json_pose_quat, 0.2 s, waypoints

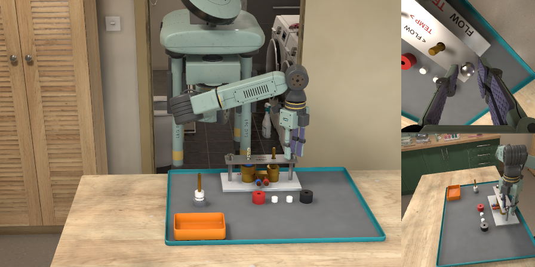R 623 232 115, 0 0 -100, -65 76 0, 34. Base. Camera 2307 -104 879, -92 2 -38, 3 100 0
{"arm": {"position": [0.623, 0.232, 0.115], "rotation": [0.002, -0.348, 0.937, -0.001], "gripper": 0.034}, "base": [0.000, 0.000, 0.000]}

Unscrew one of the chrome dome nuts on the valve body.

{"arm": {"position": [0.623, 0.231, 0.116], "rotation": [0.001, -0.168, 0.986, -0.001]}}
